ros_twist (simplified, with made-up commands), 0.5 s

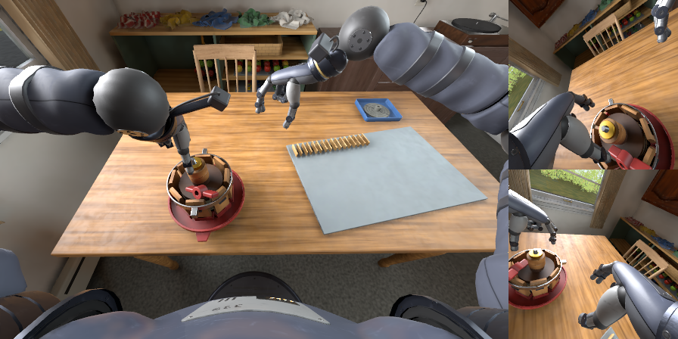R 509 -42 282, -18 23 -96, 66 75 5, 68, tips 15 5 124, 23 89 126, 6 88 125, -10 40 66, -22 39 59. L 410 165 249, -1 0 -100, -93 -36 1, 88, tips 15 5 125, 23 -98 126, 6 -98 125, -10 -40 65, -22 -39 59. Base. Camera 124 0 569, 60 1 -80, 2 -100 0

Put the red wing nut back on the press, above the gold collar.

right_twist: {linear: {x: 0.000, y: 0.000, z: 0.000}, angular: {x: 0.00, y: 0.00, z: 0.00}}
right_gripper: {position: 0.068}
right_thumb: {thumb_x: 0.000, thumb_y: 0.000, thumb_z: 0.000}
right_index: {index_x: 0.000, index_y: 0.000, index_z: 0.000}
right_middle: {middle_x: 0.000, middle_y: 0.000, middle_z: 0.000}
right_ring: {ring_x: 0.000, ring_y: 0.000, ring_z: 0.000}
right_little: {little_x: 0.000, little_y: 0.000, little_z: 0.000}
left_twist: {linear: {x: 0.082, y: 0.076, z: 0.000}, angular: {x: 0.00, y: -0.02, z: 0.00}}
left_gripper: {position: 0.089}
left_thumb: {thumb_x: 0.000, thumb_y: 0.000, thumb_z: 0.000}
left_index: {index_x: 0.000, index_y: 0.000, index_z: 0.000}
left_middle: {middle_x: 0.000, middle_y: 0.000, middle_z: 0.000}
left_ring: {ring_x: 0.000, ring_y: 0.000, ring_z: 0.002}
left_little: {little_x: 0.000, little_y: 0.000, little_z: 0.000}
cmd_vel: {linear: {x: 0.000, y: 0.000}, angular: {z: 0.000}}
